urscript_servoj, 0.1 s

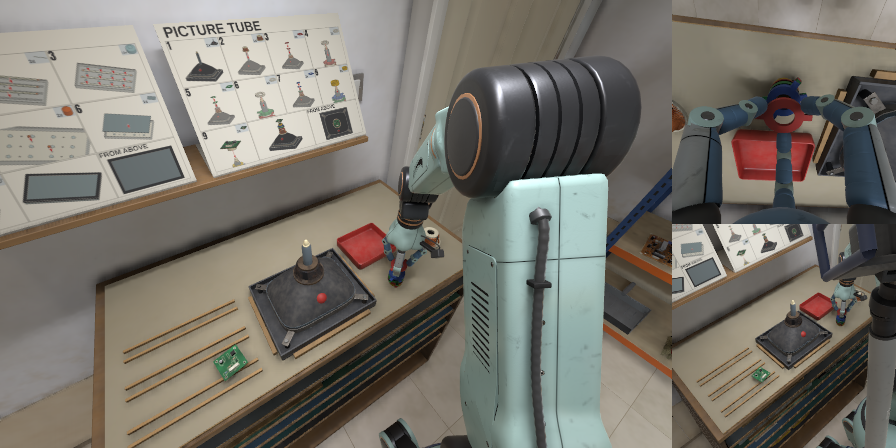R joints 32 18 111 8 43 -104, 361 -236 89, 0 1 -100, 41 91 1, 41, tips 0 -29 146, 25 14 146, -24 14 146. Torso joints 207. Base. Camera 47 165 662, 63 -40 -67, -54 -84 0
servoj([0.5635, 0.3100, 1.9327, 0.1482, 0.7558, -1.8138])
rq_move(182)
set_thumb([0.000, -0.029, 0.146])
set_index([0.025, 0.014, 0.146])
set_middle([-0.024, 0.014, 0.146])
set_torso([0.207])
set_base([0.000, 0.000, 0.0000])

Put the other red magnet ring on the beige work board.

servoj([0.5579, 0.3366, 1.9424, 0.1530, 0.7190, -1.8154])
rq_move(208)
set_thumb([0.000, -0.026, 0.146])
set_index([0.021, 0.012, 0.145])
set_middle([-0.021, 0.012, 0.145])
